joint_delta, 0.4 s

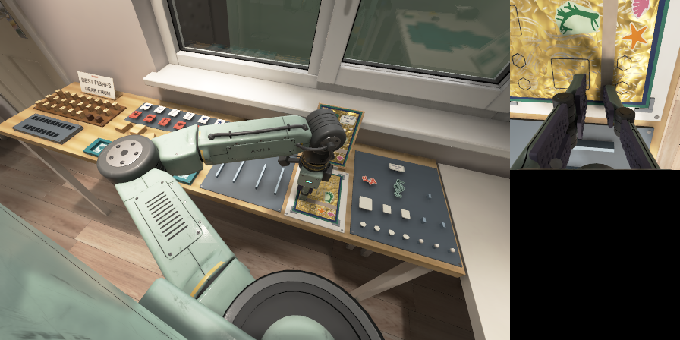R joints -76 91 85 131 -90 -91 26, 599 68 21, 8 1 -100, -99 -15 -8, 19. Torso joints 572. Base. Camera 223 35 543, 56 30 -77, 46 -89 0

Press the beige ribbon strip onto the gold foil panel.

R517504491500493495482501 B500500500
